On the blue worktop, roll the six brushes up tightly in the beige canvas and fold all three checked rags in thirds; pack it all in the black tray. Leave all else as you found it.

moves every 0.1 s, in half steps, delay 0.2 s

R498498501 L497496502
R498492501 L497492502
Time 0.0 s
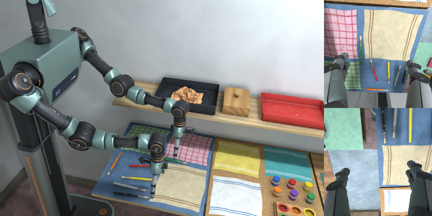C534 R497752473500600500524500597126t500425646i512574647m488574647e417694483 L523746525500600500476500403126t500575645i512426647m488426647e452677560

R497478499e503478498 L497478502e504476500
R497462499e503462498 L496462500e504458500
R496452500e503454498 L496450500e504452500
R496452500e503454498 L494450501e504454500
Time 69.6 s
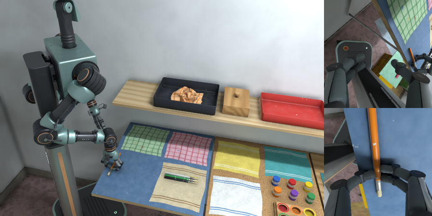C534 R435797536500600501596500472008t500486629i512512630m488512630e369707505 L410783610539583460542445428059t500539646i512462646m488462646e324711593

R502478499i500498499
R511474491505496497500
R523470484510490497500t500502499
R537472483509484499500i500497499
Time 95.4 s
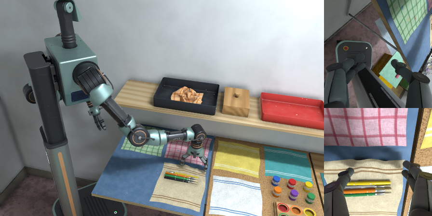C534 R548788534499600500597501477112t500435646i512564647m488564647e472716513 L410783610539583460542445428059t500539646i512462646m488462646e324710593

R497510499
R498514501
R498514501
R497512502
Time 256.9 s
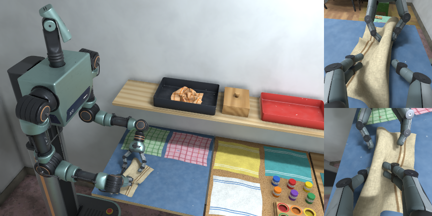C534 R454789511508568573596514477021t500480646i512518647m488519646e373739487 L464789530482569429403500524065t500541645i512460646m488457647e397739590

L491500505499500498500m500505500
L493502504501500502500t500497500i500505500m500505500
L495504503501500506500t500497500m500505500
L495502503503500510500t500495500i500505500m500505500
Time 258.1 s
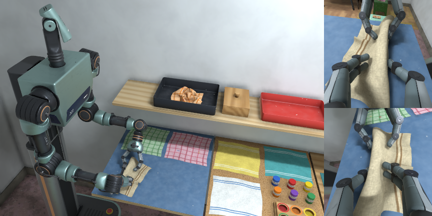C534 R454789511508568573596514477021t500480646i512518647m488519646e373739487 L460790531478568430403494524037t500527645i512474646m488472647e397739591

L494498501501500506500i500503500m500505500
L496498500501500506500t500498500m500502500
Lt500494499i500504499m500505499
Lt500492498i500506499m500506498
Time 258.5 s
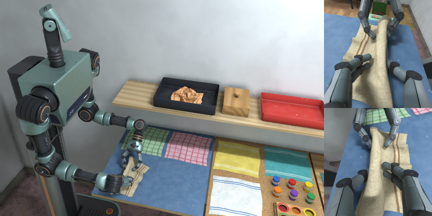C534 R454789511508568573596514477022t500480646i512518647m488519646e373739487 L459789532475568431403490524028t500523645i512478646m488477647e397739591

Lm500506498
Lm500505499
Lt500498500i500501500m500503500
Lt500499500i500499500
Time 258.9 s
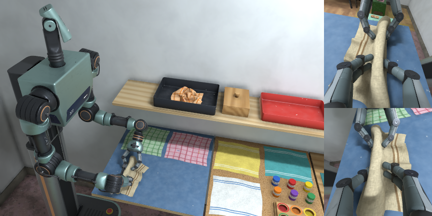C534 R454789511508568573596514477022t500479646i512518647m488519646e373739487 L459789532475568431404489524019t500517644i512484645m488479646e398739591

Lt500500501m500502500
Li500498501
hold
Lt500500499
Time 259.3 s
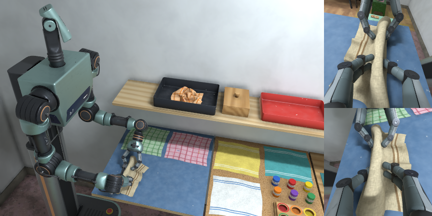C534 R454789511508568573596514477022t500479646i512518647m488519646e373739487 L460789532475568431404489524020t500518645i512483645m488479646e398739591

Lt500500499
Lt500500499
R498498501500500496500t500500499i500501500m500500501 L496500500499500498500t500501500i500499500m500501500
R498496501498500489500t500498499i500503500m500502500 L496496500499500494500t500504501i500496500m500498500
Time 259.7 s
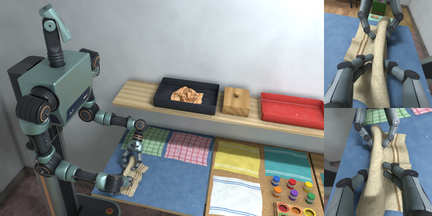C534 R454789511508568573596514477022t500479646i512518647m488519646e373739487 L460789532475568431404489524021t500519645i512482646m488479646e398739591

R496494500496500486500t500496500i500507500m500505500 L497494502498500489500t500506501i500494500m500496500
R496492500495500484500t500496500 L498492501497500488500
R494488501496500481500t500497500 L498486501495500484500t500504500
R494484501494502478500 L497482499495500480500t500502500i500498500
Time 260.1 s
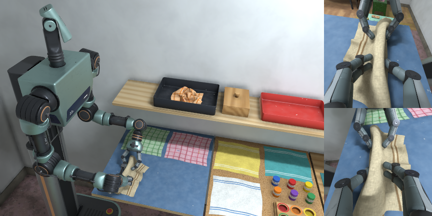C534 R453789511513568572597506477028t500477645i512522647m488522647e369739488 L459789532479568430403494524028t500523645i512478646m488477646e395739592

R492482502494502478500 L499482498494500478500
R490484503495500480500t500501500i500499500m500499500 L498484501494500478500t500499500i500501500
R495490503496500481500t500504499i500496499m500496499 L498490501494500482500t500496499i500503499m500503499
R498496501496500486500t500503500i500497500m500497500 L498494501496500486500t500497500i500503500m500503500
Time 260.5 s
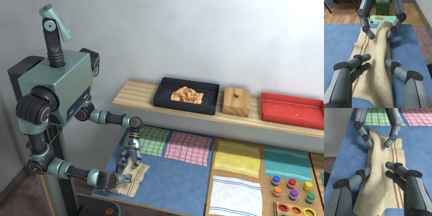C534 R452785511524568569597490476033t500475645i512524647m488524647e361738491 L460785532489568428403510524033t500526645i512476646m488476646e388738592

R498498501497500488500 L500498500497500488500i500501500m500501500
R498498501498500489500t500506499i500496499m500496499 L499498498496500489500t500495499i500504500m500504500
R498498501497500490500t500504500i500495500m500495500 L497498499497500490500t500496500i500504500m500504500
R497498499497500490500t500504500 L497498502498500492500t500496500i500508500m500508500
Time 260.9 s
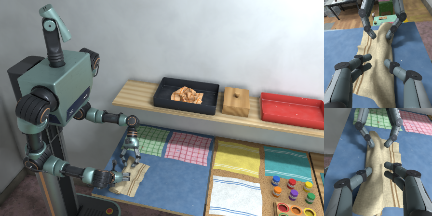C534 R452785511531567568595479477027t500478645i512522646m488521646e358737493 L460785532496567426405521524027t500523645i512478646m488478646e385737593

R497498499498500492500t500503501i500497501m500497501 L498498501498500492500t500497501i500504501m500504501
R498498501499500494500t500503500i500496500m500496500 L498498501498500492500t500496500i500504500m500504500
R498498501499500494500t500504500i500495500m500495500 L497498499499500494500t500496500i500505500m500505500
R498498501500500496500t500504500i500495500m500495500 L497498499500500496500t500495500i500505500m500505500
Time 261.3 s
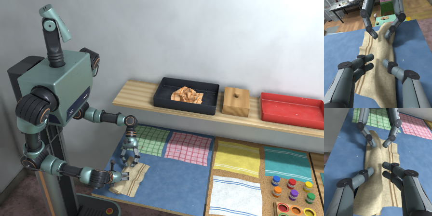C534 R452784511535566566593473477017t500483645i512517647m488517647e355736493 L460784532500566425407527523017t500518645i512484647m488484647e382736594

R498498501500500496500t500504500i500495500m500495500 Lt500496500i500505500m500505500
Rt500504500i500495500m500495500 L500500500499500498500t500496500i500505500m500505500
Rt500504500i500495500m500495500 Lt500495500i500505500m500505500
Rt500504500i500495500m500495500 L498498501499500498500i500505500m500505500
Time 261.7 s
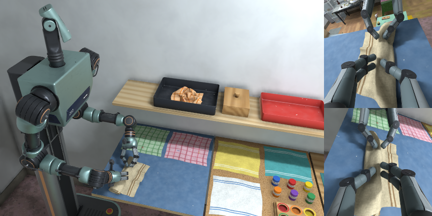C534 R452784511538565566592469477007t500487645i512511647m488511647e354736494 L459784532502565424407530523006t500512645i512489647m488489647e381736594

R498496501502500499500t500504500i500495500m500495500 L498494501t500496500i500505500m500505500
R497492499502498496500t500504500i500495500m500495500 L497490502498500497500t500495500i500505500m500505500
R497486499501498495500t500504500i500495500m500495500 L492486502495500496500i500505500m500506500
R496482500502498492500t500505500i500495500m500494500 L489482502493502495500t500495500i500505500
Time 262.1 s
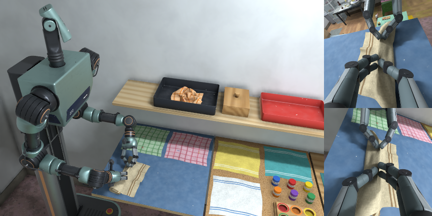C534 R452784511538564567592469477000t500492645i512506647m488506647e354736493 L459784532503565424408531523000t500508645i512495647m488494647e381736594

R496480500504498491500t500505500m500495499 L489482502493502495500t500497499i500502499m500504498
R496480500504498491500t500503499i500498499m500496498 L489482504493502492500t500491496i500506497m500508496
R494484501502498492500t500509496i500493497m500491496 L489484504493502492500t500486493i500510495m500512494
R490486503502500492500t500513493i500489495m500487494 L488486503494502494500t500484492i500512494m500515493
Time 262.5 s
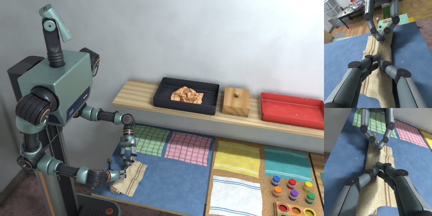C534 R452780511541560568591464478000t500493647i512503648m488505649e352735492 L458780532505561421409536522000t500507647i512497647m488494648e378735597

R488486503501500490500t500516492i500488494m500485493 L486486504495502491500i500511495
R485486502501498490500 L484486505495500491500
R481488504500498488500 L482486506495500491500
R481488504498500489500 L483488503495502491500
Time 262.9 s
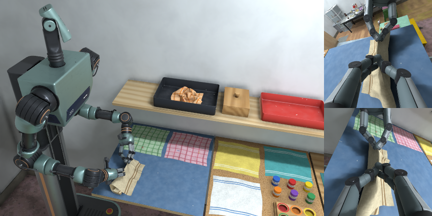C534 R450777512544557569588458478000t500494646i512500646m488504648e347734491 L455777533507557418412542522000t500506646i512500646m488495648e374733599

R488492503499500494500 L489492502
hold
R500500500
hold
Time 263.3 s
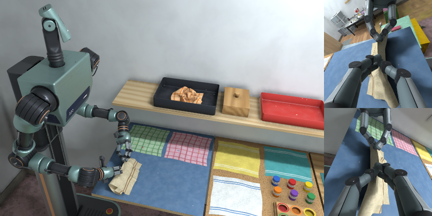C534 R447775512547554569586453479000t500494646i512500646m488504648e344732492 L452775534509555417414547521000t500506646i512500646m488495648e371732600

L500500500
hold
hold
L500500500
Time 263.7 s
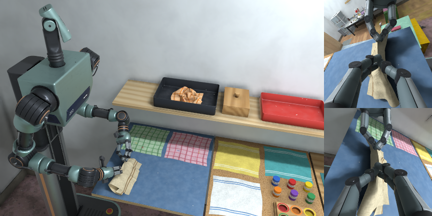C534 R447775512547554569586453479000t500494646i512500646m488504648e344732492 L452775533509555417414546521000t500506646i512500646m488495648e371732600

hold
L500500500
hold
hold
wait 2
